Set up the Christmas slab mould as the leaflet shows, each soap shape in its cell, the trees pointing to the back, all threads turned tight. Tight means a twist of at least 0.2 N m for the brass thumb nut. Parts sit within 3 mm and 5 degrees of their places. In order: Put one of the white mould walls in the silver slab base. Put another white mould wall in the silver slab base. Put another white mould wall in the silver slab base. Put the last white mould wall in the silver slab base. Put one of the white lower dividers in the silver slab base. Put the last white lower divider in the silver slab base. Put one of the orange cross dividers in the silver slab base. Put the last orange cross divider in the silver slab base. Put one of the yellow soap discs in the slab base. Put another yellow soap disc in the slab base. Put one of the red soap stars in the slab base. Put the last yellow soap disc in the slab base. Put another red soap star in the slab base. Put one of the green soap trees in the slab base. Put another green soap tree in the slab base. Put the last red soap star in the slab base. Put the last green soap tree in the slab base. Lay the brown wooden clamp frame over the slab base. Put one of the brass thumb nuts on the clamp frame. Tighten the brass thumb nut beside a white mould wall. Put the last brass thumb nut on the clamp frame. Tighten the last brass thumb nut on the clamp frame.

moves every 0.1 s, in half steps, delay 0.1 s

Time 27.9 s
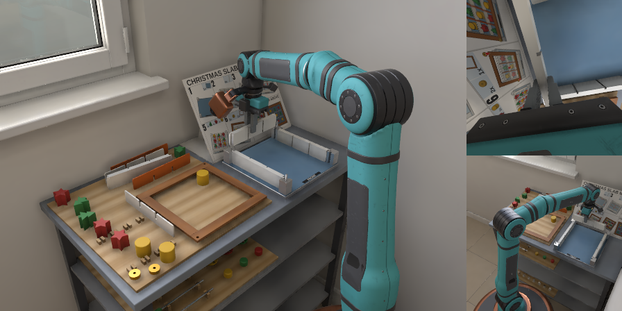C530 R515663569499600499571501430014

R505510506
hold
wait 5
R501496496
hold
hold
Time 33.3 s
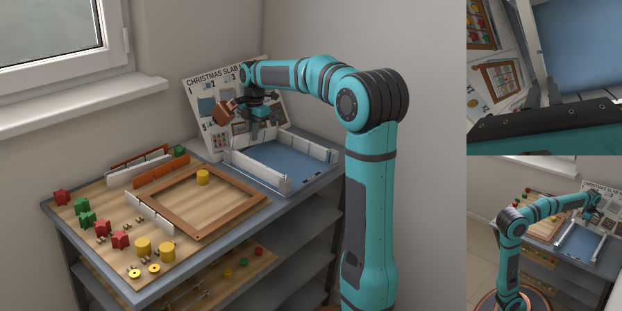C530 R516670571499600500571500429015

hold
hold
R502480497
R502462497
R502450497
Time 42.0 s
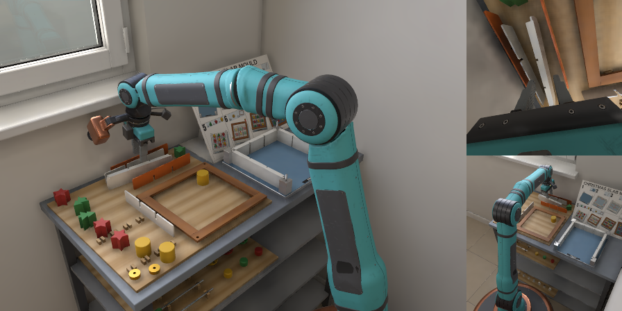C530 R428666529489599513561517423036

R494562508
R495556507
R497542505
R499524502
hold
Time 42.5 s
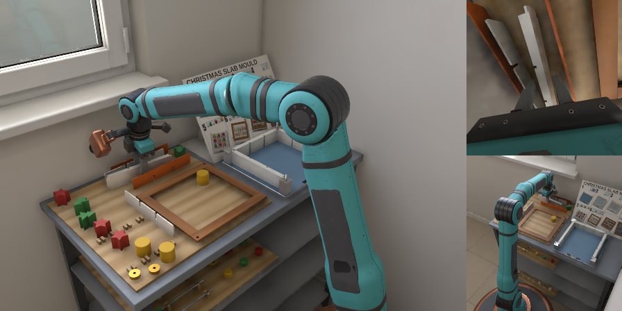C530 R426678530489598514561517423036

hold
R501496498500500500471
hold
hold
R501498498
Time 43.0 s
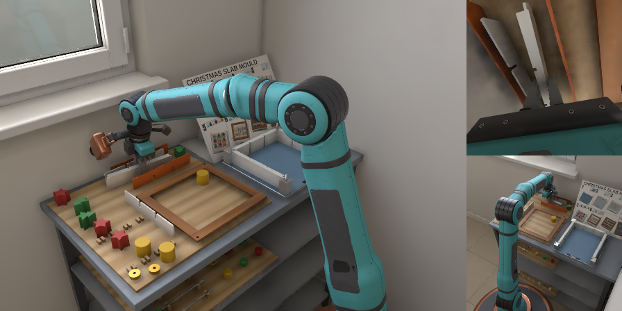C530 R426679531489598514561517423014

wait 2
R502478497
R508456496
R523424494
R546404493500498500500
R581402495498498499500
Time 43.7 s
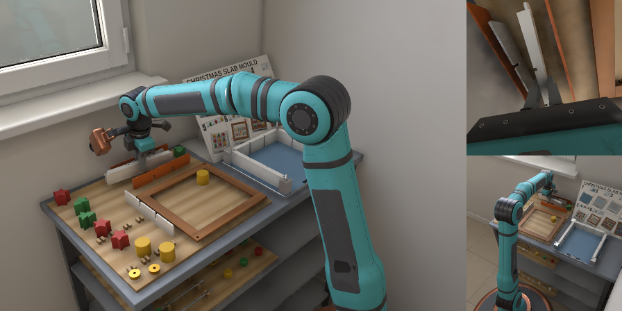C530 R427674530489598514561517423014

R612412497
R638436500497498498500
R650456501496496495500
R657476501
R659486502495496494500
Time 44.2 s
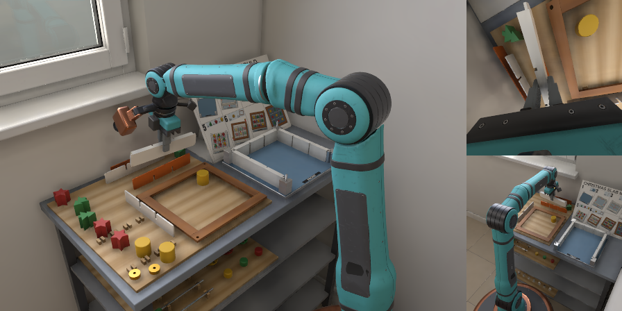C530 R450658530490599512563516424014

R661492502496496495500
R662494505495496494500
R663494503496496492500
R662494505496496492500
R660494504495496494500
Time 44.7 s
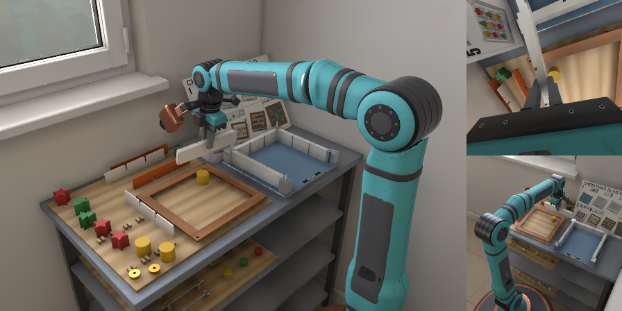C530 R484656531493599508566511426014

R660496504495496494500
R661496502495496494500
R663496503496496492500
R663496503
R662500505496496495500
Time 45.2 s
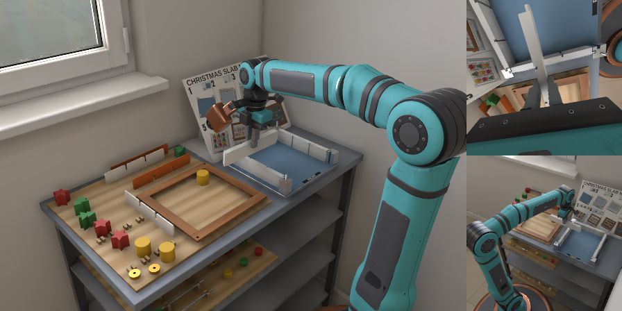C530 R518656532496600504569506428014

R660504504496496495500
R656514506496496495500
R639524503497498493500
R616536505
R578542503
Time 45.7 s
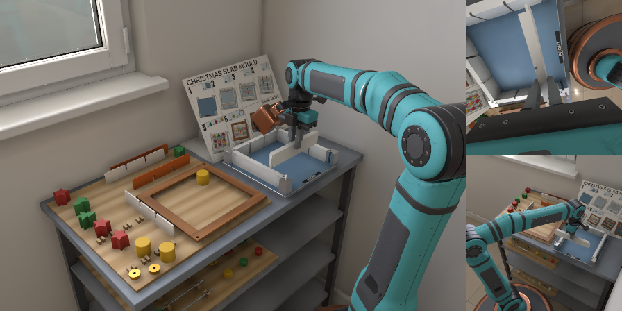C530 R551658533498600501571502430014

R546540500
R520526499
hold
hold
R501498498
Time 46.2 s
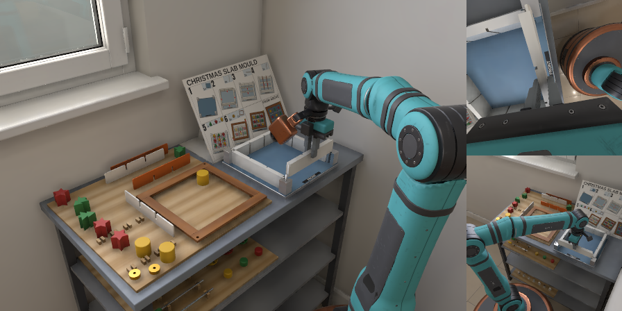C530 R561665534500600501571501430014

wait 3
R499500497
R498504496498500499500
R498508496
R499510497
R501510498
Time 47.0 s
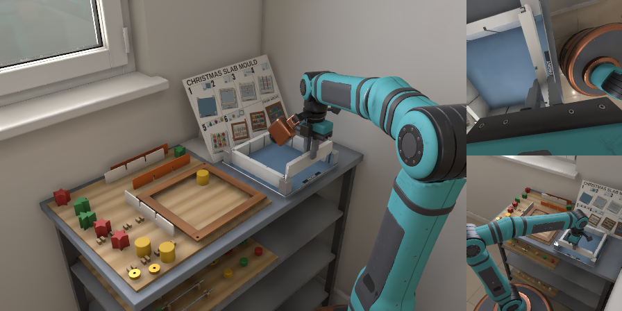C530 R561666534501600500571500430014

R501510498
R501512498
R499514497
R499514497
R498514496
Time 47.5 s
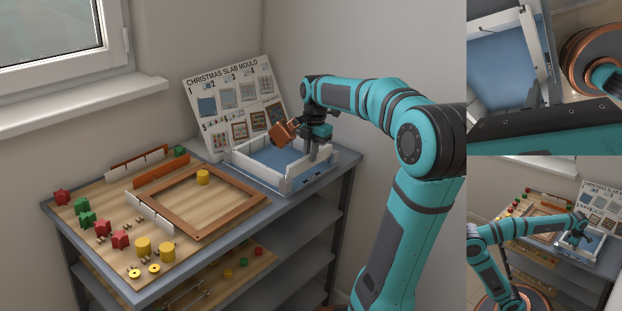C530 R561669534500600500571500430015

R498514496
R498516496
R499496497
R498490496
hold
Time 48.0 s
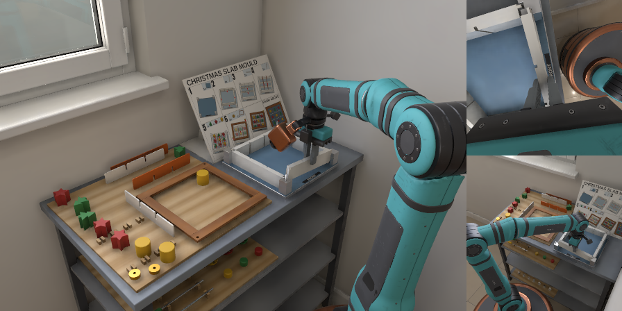C530 R561671534501600500571499430015

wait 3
R498496496
R496500495
R496504495
R496508495
R496514495
R496516495
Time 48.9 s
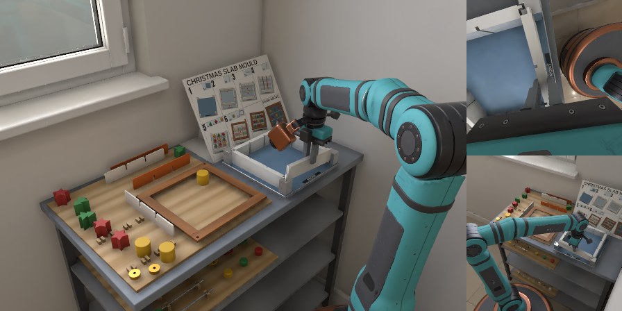C530 R561671534501600500571499430015

R497516493
R497516493
R496516495
R496522495499498502500
R496526495
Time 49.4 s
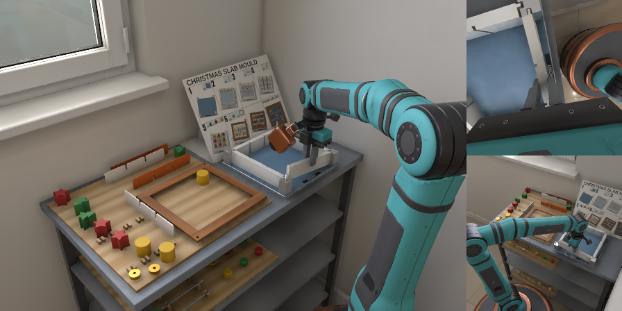C530 R561673534501600501571500430015

R499496497499500502500
hold
hold
hold
R499484497502500501500
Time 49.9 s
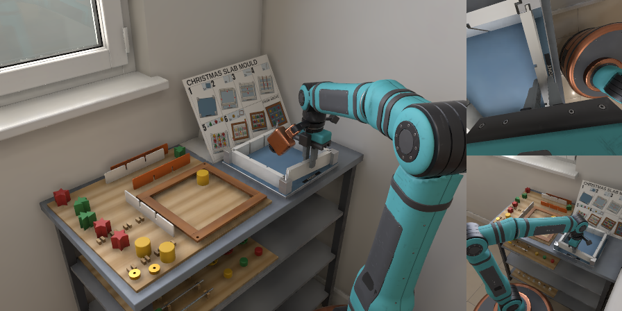C530 R561674534501600500571499430014

hold
R499478497
R498462496502500501500
R499444497
R501434496
R502436497
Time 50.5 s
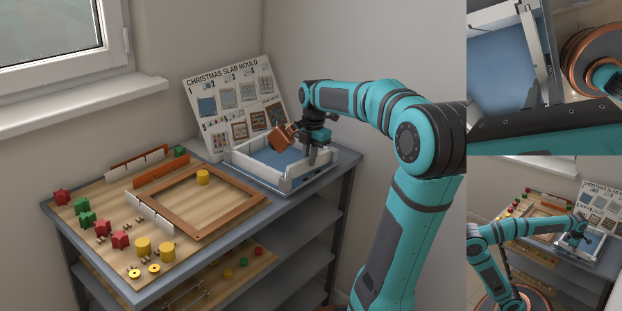C530 R560671534501600500571499429014

R503452495502498501500
hold
hold
hold
hold
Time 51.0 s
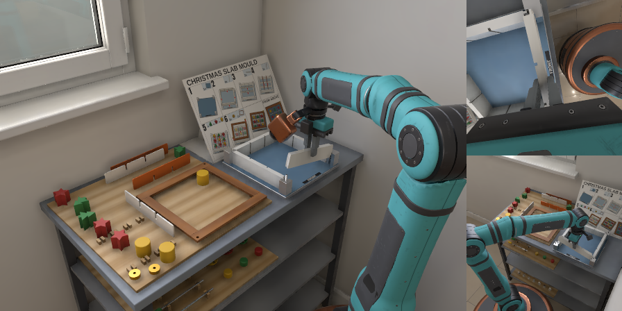C530 R561663533501600500571499429014

R500484500
R500470500
R500464500507498497500
R501474498511500491500
R502500497519500484500
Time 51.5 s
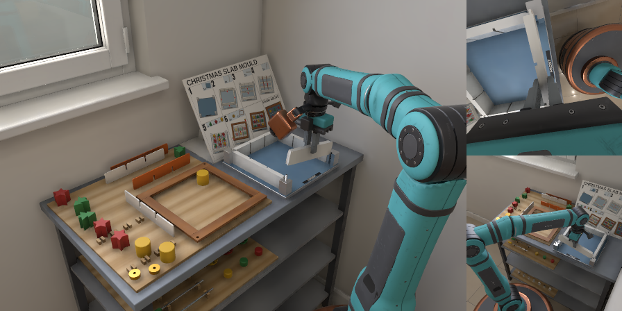C530 R561660534501600500571500430014

R504524498523500477500
R502534497522498479500
R501534496519500484500
R499520497
R501508496505500496500
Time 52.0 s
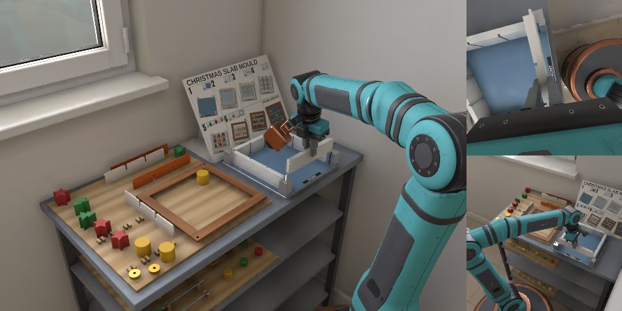C530 R561664534514598514572500430014

hold
hold
R501498498
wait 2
R503498499
R503500499
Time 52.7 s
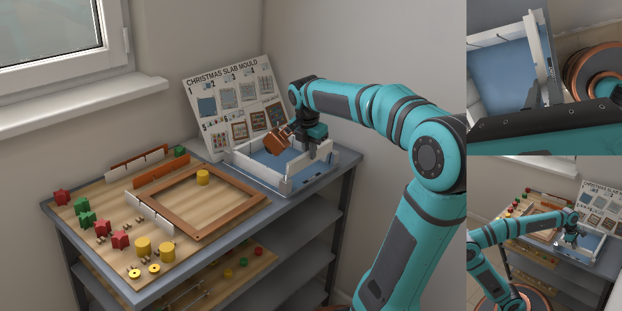C530 R561666533516597516572500430014

hold
hold
hold
R502498497500502500500
R502500494
hold
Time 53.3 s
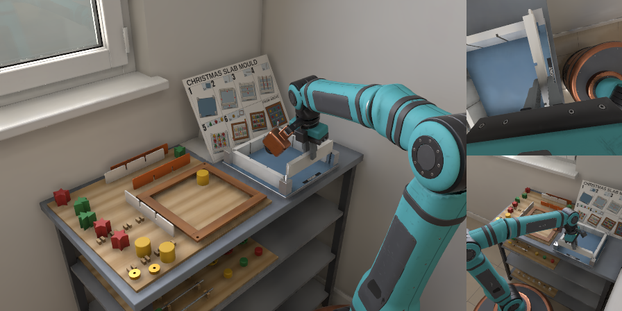C530 R561666534516597516571500430014

R502500497501502498500
hold
R501498498
hold
hold
R501502498
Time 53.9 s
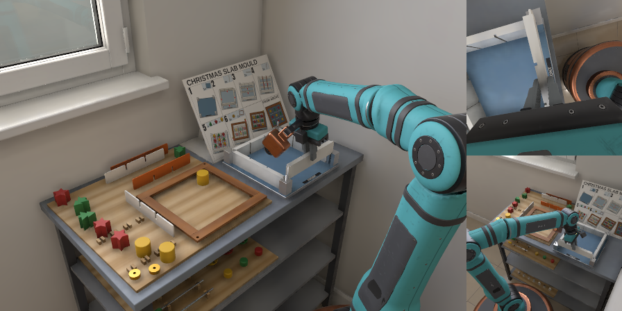C530 R561666533517597516570500429014

R501506498
R501510498
R501510498
R501510498502500501500
R501512498
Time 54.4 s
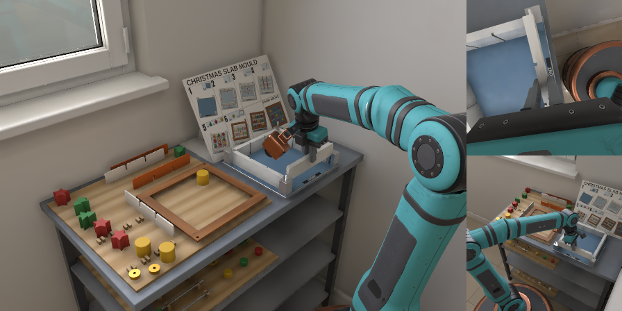C530 R561668533517597516571499429014

R501512498
R501512498
R501512498
R501512498
R501512498
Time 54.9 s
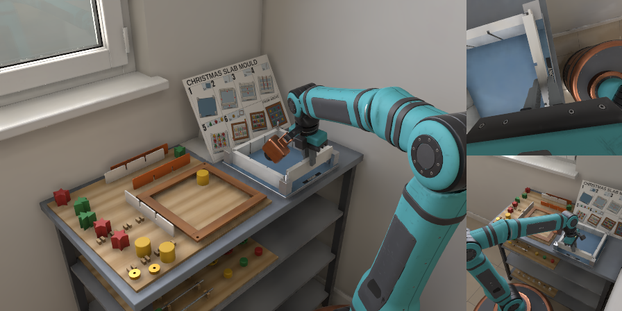C530 R561672533517597517571500429014

R501512498
R501512498
R501512498
R501512498
R501512498
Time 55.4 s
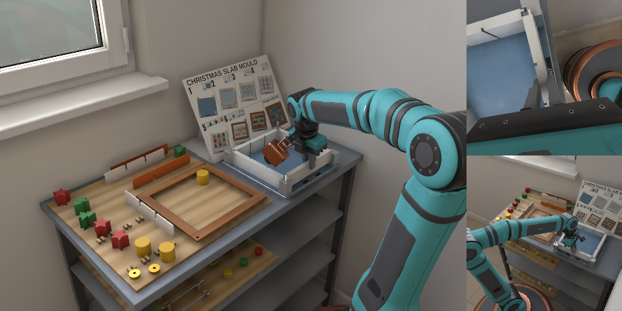C530 R561675533517597517571500429014

R501512498
R501512498
R501512498
R501510498
R501498498500500500500
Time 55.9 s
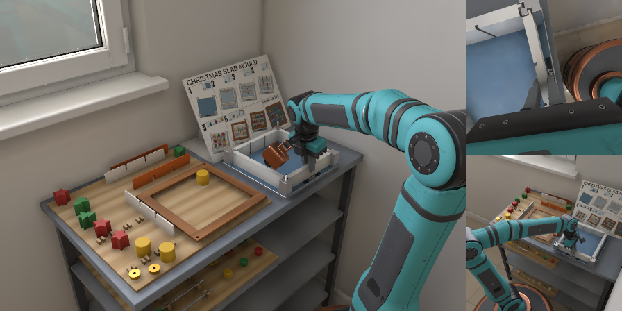C530 R561677533516597517571500429014

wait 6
R501500498
R501502498
R501506498
R501508498
hold
hold
R501504498500500500512
R501496498
R501474498
R501454498
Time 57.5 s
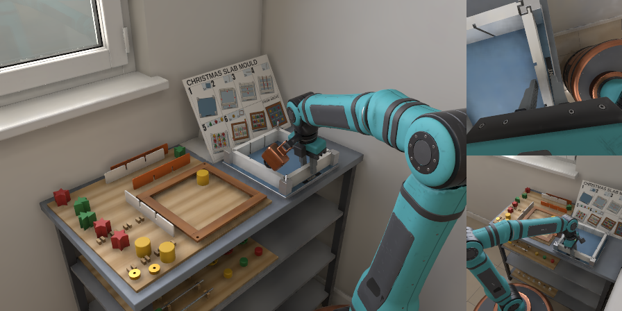C530 R561678533517597516571500429026

R499440497
R495436497500498500500
R475444487498494499500
R448458474496488499488
R409474456494476498500
